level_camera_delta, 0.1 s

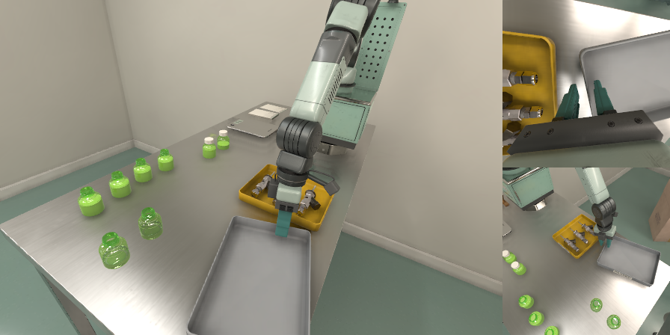R 104 410 414, -3 99 -14, -22 -14 -97, 30. Camera 439, 3 52 86, 100 -7 0

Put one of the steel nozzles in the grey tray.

R501480502
